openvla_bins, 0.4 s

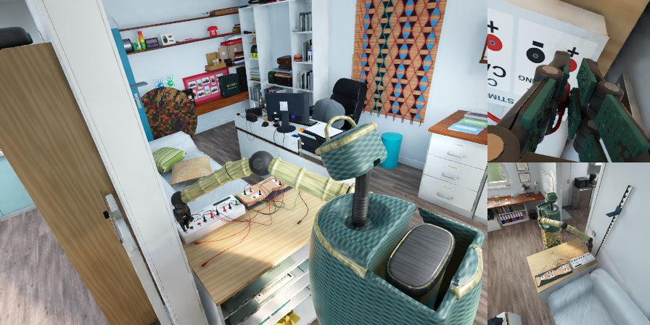R -339 356 1563, -4 72 69, -82 37 -44, 11. Base. Camera 1954, -13 -87 -48

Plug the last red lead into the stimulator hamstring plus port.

130 138 133 128 128 128 0 128 128 128
